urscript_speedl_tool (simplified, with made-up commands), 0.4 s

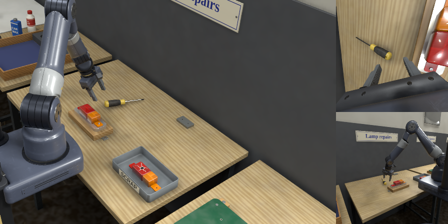R -243 1044 1606, 32 94 15, -40 28 -87, 64. Base. Camera 1136, 4 57 82, 100 -8 0

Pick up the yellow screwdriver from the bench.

speedl(in_tool([0.015, -0.035, 0.059, 0.09, 0.14, -1.89]), a=5)
rq_move(97)
set_base([0.000, 0.000, 0.000])
